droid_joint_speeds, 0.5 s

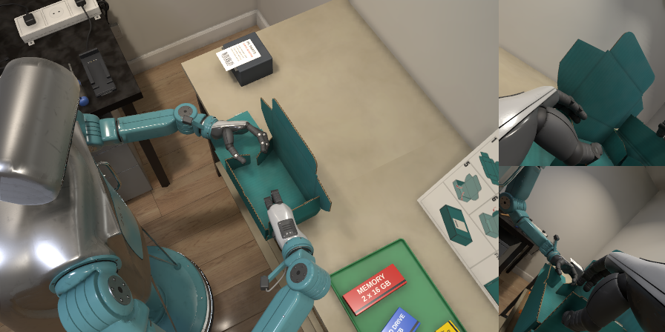R joints 29 42 -21 105 103 -63 -58, 452 -142 139, 10 51 -85, 17 84 52, 47, tips 16 16 124, 21 78 125, 4 78 125. L joints 11 15 -15 89 109 -37 -13, 491 60 76, 3 -100 -9, -99 -2 -11, 47, tips 18 -18 124, 21 -78 125, 6 -82 125. Torso joints 280. Base. Camera 267 -524 1209, 16 44 -89, 90 -44 -6

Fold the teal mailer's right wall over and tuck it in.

[0.10, -0.18, -0.20, -0.01, -0.24, 0.08, 0.14, 0.52, 0.000, 0.000, 0.000, 0.000, 0.000, 0.000, 0.000, 0.000, 0.000, 0.00, 0.00, 0.00, 0.01, 0.00, 0.00, 0.01, 0.41, -0.002, 0.011, 0.000, 0.000, -0.006, 0.000, 0.001, -0.002, -0.001, 0.000, 0.000, 0.000, 0.000]
